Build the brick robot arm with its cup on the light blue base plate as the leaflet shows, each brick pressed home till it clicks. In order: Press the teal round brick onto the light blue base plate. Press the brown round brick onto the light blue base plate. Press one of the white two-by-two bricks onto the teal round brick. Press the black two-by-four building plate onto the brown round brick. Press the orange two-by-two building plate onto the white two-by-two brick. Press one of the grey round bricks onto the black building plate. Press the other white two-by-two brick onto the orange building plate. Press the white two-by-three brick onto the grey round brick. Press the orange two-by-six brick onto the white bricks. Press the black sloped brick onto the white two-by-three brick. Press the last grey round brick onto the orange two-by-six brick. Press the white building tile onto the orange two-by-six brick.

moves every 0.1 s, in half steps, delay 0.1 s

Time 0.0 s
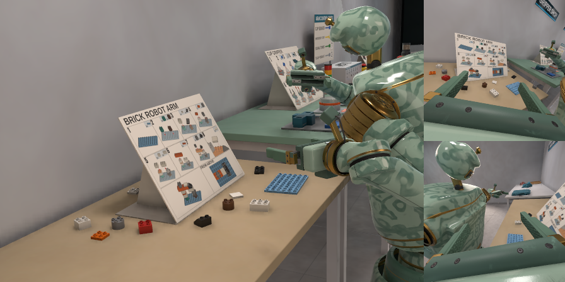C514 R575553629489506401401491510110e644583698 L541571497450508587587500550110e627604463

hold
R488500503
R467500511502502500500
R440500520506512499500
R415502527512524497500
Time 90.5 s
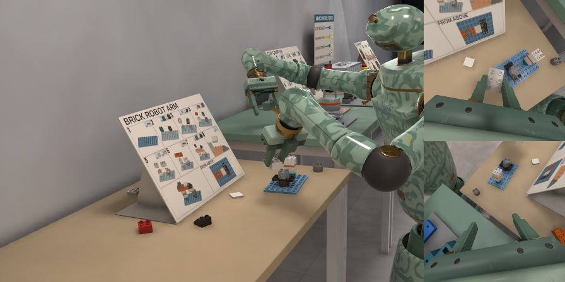C514 R545580656520582446406500465077e597557714 L540599569484583553596500528031e583577480

L526498543500554500500
L528500541500554500500
L528502539500554500500
L526504539500552500500
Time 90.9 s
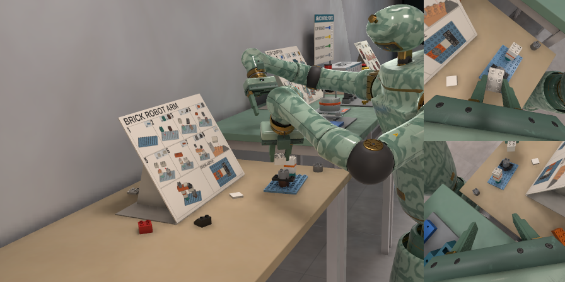C514 R545580656520582446406500465077e597557714 L546599577507583555599500488031e577576487

L523512535500546500500
L519516528500538502500
L512518515500522500500
L506518505500508500500
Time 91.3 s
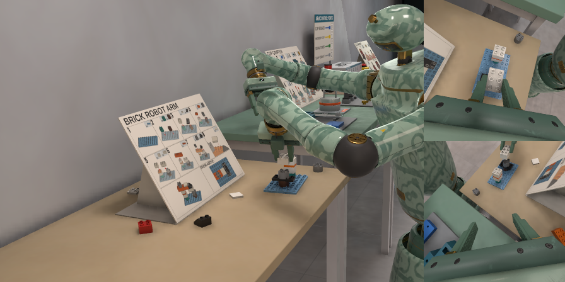C514 R545580656520582446406500465077e597557714 L550603583521583552592500462031e573575494

L502512500
hold
hold
hold
L500500504500502500490
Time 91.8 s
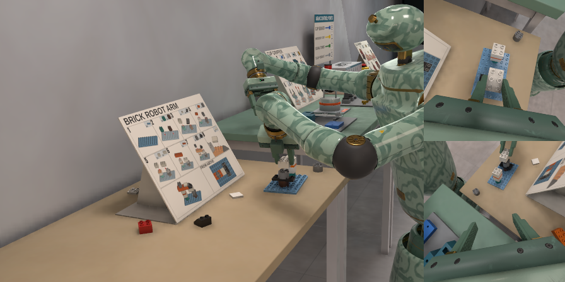C514 R545580656520582446406500465077e597557714 L550604583522583552592500461031e573576494

L499504510
L499510512500502500500
L499514508
L500512502
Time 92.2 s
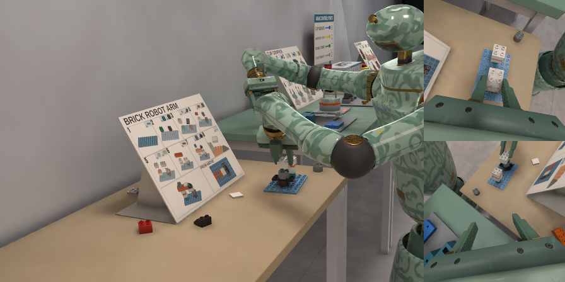C514 R545580656520582446406500465077e597557714 L549606585523583551592500460030e573577496

L500508500
L502510500
L502512500
L502514500
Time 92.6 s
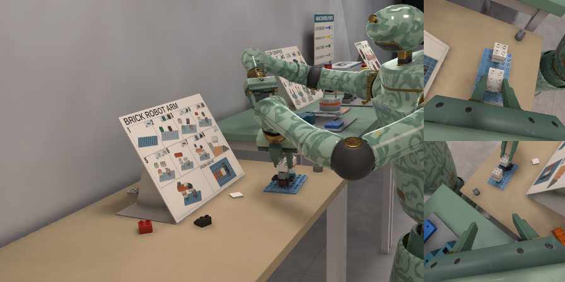C514 R545580656520582446406500465077e597557714 L549608585522583552592500460030e573577495

L502518500
L502516500
hold
hold
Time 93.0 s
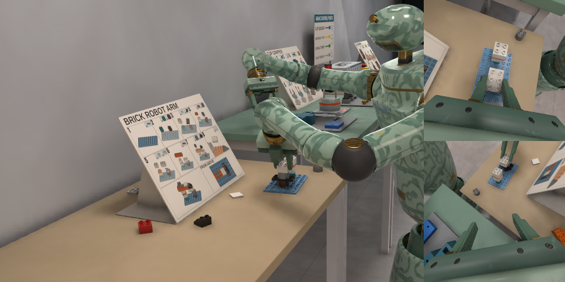C514 R546580656520582446406500465077e597557714 L549608585522582552592500460030e573578495

L502516500496500500500
L500518500
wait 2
L500522500496500500500
L500524500494500499500
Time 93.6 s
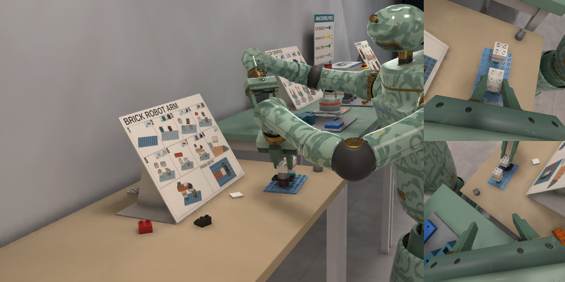C514 R546580656520582446406500465077e597557714 L549608585523582552592500460030e573578496

hold
hold
L502516500
L502508500496500502515
L502506500
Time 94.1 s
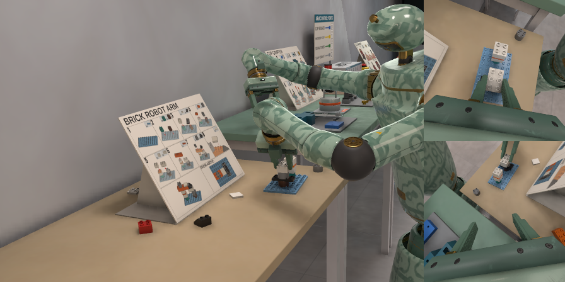C514 R546580656520582446406500465077e597558714 L549609585523583551592499460030e573578496

hold
hold
R498500500 L502494500
R480508500500502500500 L500478500
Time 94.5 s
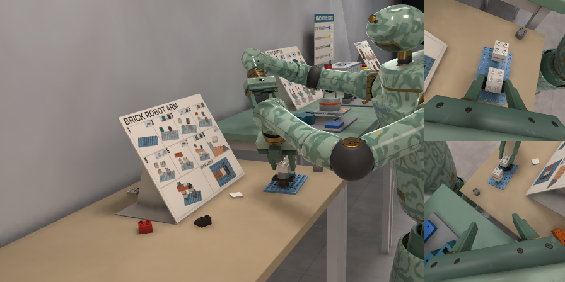C514 R545579656520582446406500465077e597557714 L549609585523584550592499460045e572577496

R458514500500506500500 L500456496
R430522499502516500500 L501436474500498500500
R405528500504530502533 L502428444502496500500
R394530499504542502500 L499446409504494500500
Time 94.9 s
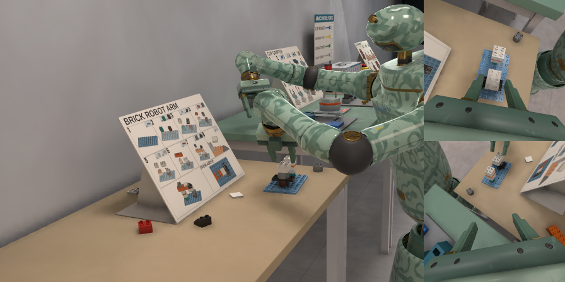C514 R534583656516582445404500473077e590558709 L549599582522584550592499461045e573571492

R392530499504552502500 L500472387504494500500e551494419
R398528499506556501500 L500494383502494498500
R405526502506558501500 L499504391502496498500
R413528505506558503500 L501508418502498500500
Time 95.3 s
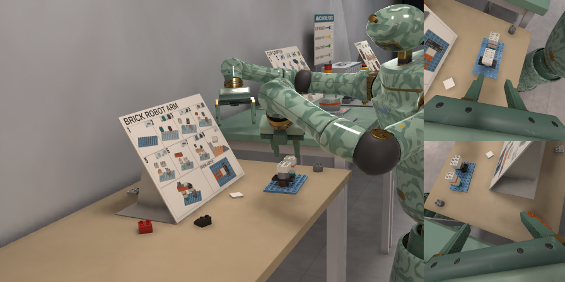C514 R512589656496584446400501509110e583561701 L549594560520582553594500465045e585570476

R419528506506556503500 L502508446
R425528506506556501500 L501506472
R427530504504558498500
R429534505504558500500
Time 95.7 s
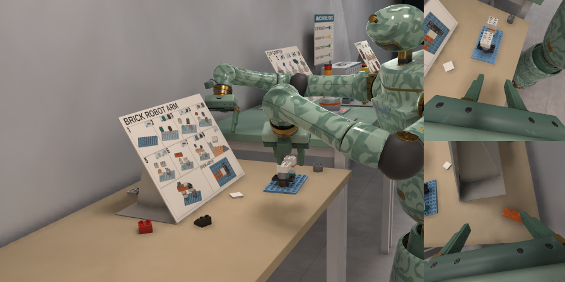C514 R496596657477587456412501547110e578563695 L548595549519582554594501466045e589570471

R435542505504556500500
R445552506504550498500
R455560505502542498500
R474552503502524500500
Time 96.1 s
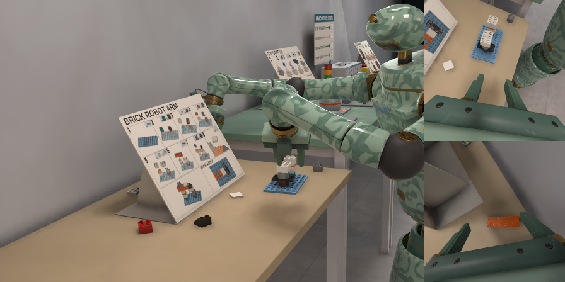C514 R483606658464588469435501576110e573567687 L548595549519582554594500466045e589570472

R490538501502510502500
R498518502
hold
hold
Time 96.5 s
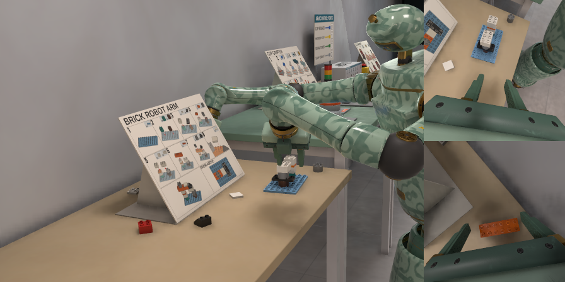C514 R480613658462588473441500581110e573570687 L548595550519582554594500466045e589570472

hold
R506512505500502500500
R509524511
R507530511
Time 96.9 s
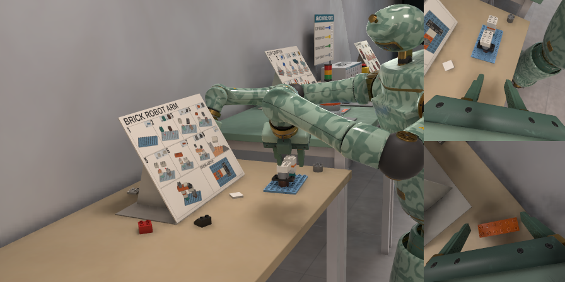C514 R481615659462588473442500581110e574571688 L548596549519582554594500466045e589570472

R504528504
R502520500
R502512500
R502504502500502500500
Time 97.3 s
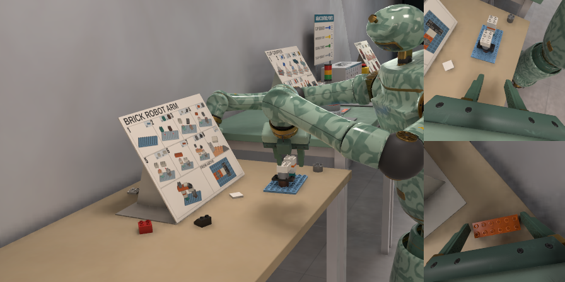C514 R482620660462588473442500582110e574574688 L548596549519582554594500466045e589570472

hold
hold
R502498500500500500483
hold
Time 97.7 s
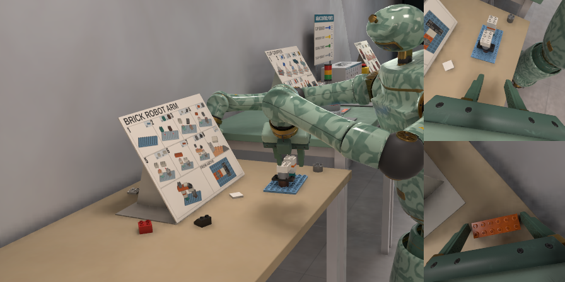C514 R482620660462588473443500582098e574574688 L548596549519582554594500466045e589570472

hold
hold
R500498500
R500498500500500500497
hold
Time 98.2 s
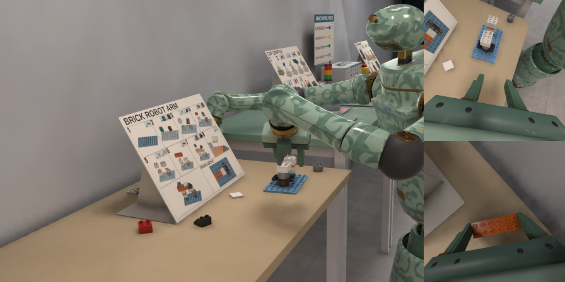C514 R482620660462588473443500582095e574574688 L548596549519582554594500466045e589570472

hold
R502478498
R506454499
R525434493500506500500
R550428485500514500500
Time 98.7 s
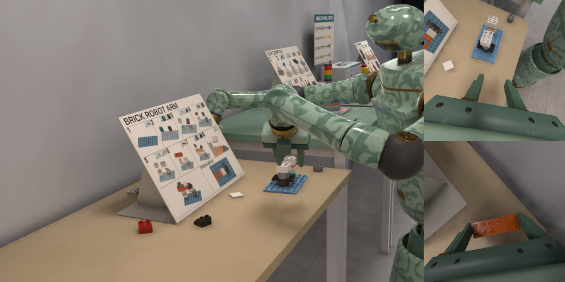C514 R482614660461588474443500582095e575570691 L548596549519582554594500466045e589570472

R577434476500522500500
R596444468500528500500
R605456459500532500500
R605466455498532498500
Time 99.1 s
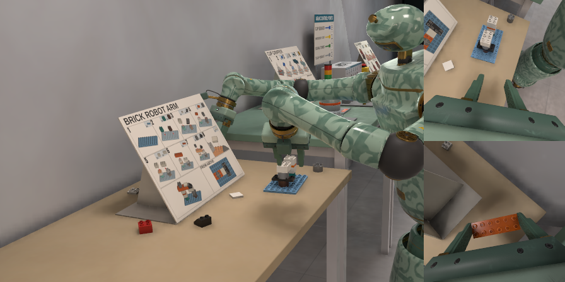C514 R499601654456588481458499591095e585567703 L548595550519582554594500466045e589570472

R606476449498532498500
R605480443498534498500
R601482434498536498500
R594486425500536498500
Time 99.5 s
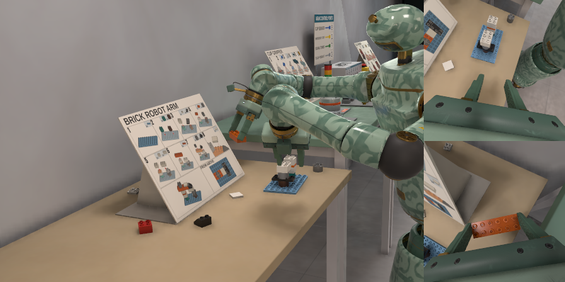C514 R520596644453588491482500598095e587564706 L548595550520582554594500466045e589570472

R587490417500536498500
R580492410500536498500e443452434
R574496403498536498500e441426413
R569498401500534498500e443418395
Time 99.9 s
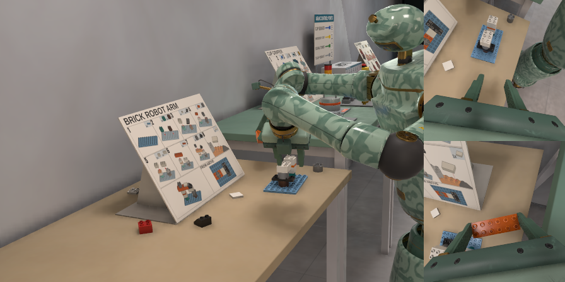C514 R538594626453588504508500600095e576554692 L548596550520582554594500466045e589570472

R563502398500534498500e448424378
R555506399500532498500e457446371
R548510408500528498500e468468378
R538514426500522500500e480484399
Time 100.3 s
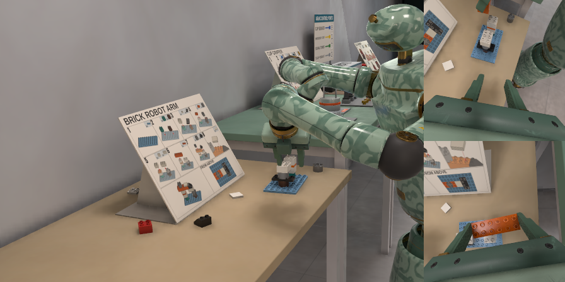C514 R550595605455588515532500595095e567542666 L548596549520582554594500466045e589570472

R523518456498514500500e490498441
R510518485e496508479
R502512498e498508498
Re498508502
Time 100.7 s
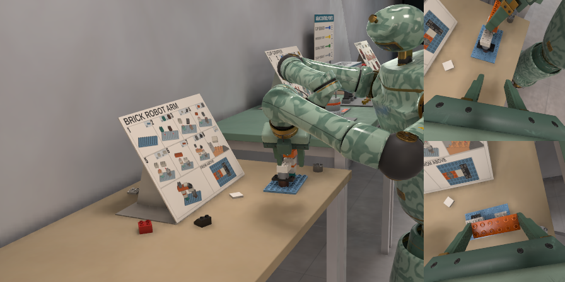C514 R554599597457588519540500591095e565542658 L548595550519582554594500466045e589570472

hold
hold
hold
hold
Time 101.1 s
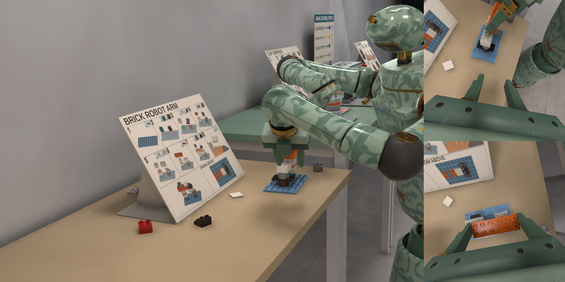C514 R554599597457588519540500592095e565542658 L548595549519582554594500466045e589570472

R494502503500498500490
R487504509
R487508509500498500500
R491510505
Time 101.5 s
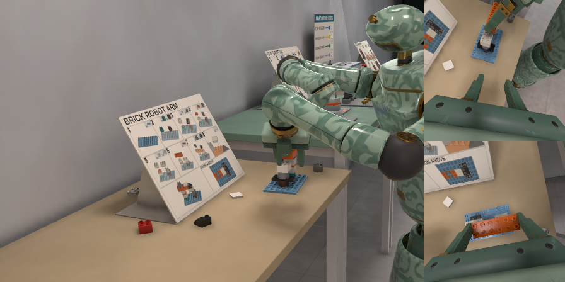C514 R552599598457588518539500592095e565543660 L548596549519582554594500466045e589570472

R496508502
R500506500
hold
R504502500500498500500
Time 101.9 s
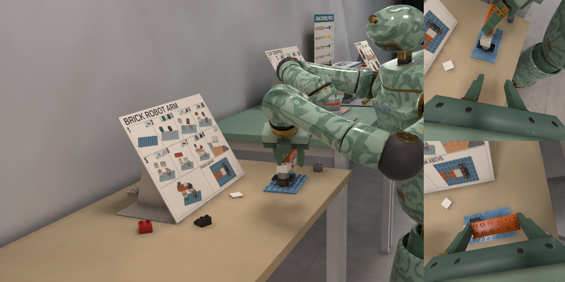C514 R551601598457588518539500592094e565544660 L548596549519582554594500466045e589570472

hold
R502500502500500500500
hold
R500500502
R498500502
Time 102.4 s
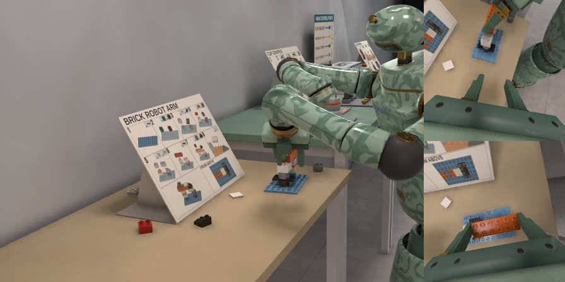C514 R552602599457588518538500592094e565545660 L548596549519582554594500466045e589570472

R498500500
R500500498500498500500
hold
R502500498500496500500
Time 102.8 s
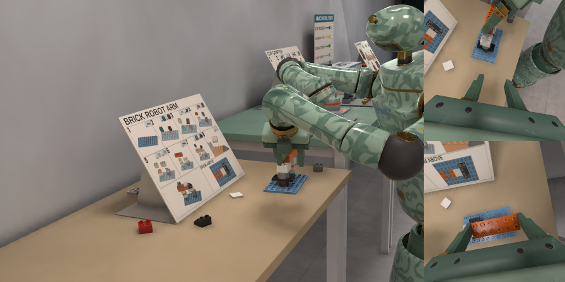C514 R551602599457588518538500593094e565545660 L548596550519582554594500466045e589570472

R502502500500496500500
R502502500500500500500
R502502502500506500500
R502502502500508500500
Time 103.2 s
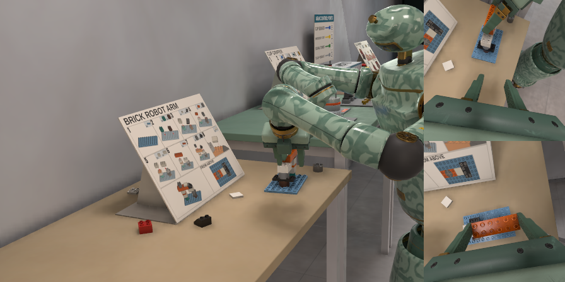C514 R552602598456588518537500593094e565544660 L548595549519582554594500466045e589570472

R500502502500508500500
R500502500500502500500
R502504500500496500500
R502510500
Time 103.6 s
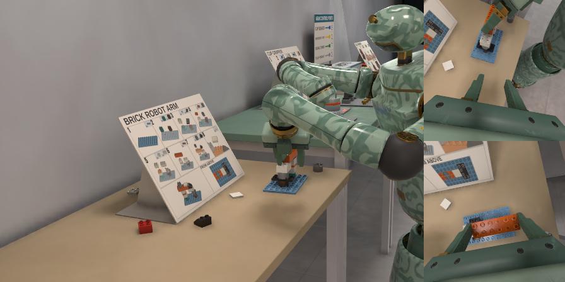C514 R552602598457588519540500592094e565544660 L548595549519582554594500466045e589570472

R502514500
R500514502
hold
hold
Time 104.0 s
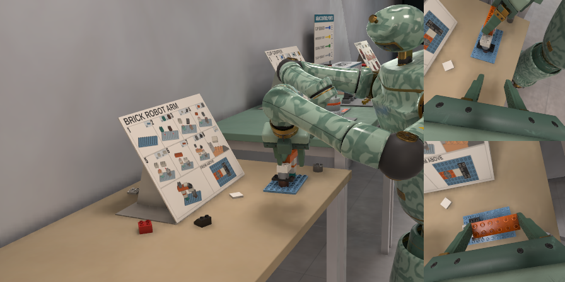C514 R552602598456588518539500592094e565545660 L549596549519582554594500466045e589570472

hold
R500514500
R500520500e500502500
hold
hold
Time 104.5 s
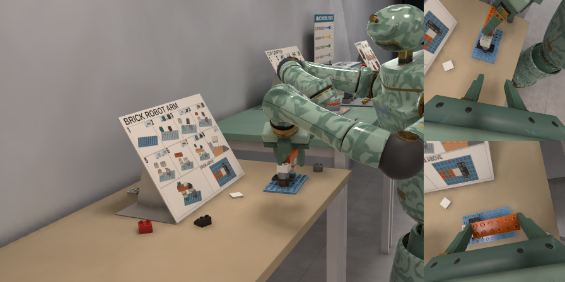C514 R552602598456588519539500592094e565544659 L549595550519582554594501466045e589570472

R500520502
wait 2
R500510502
R500502502498498498515
hold
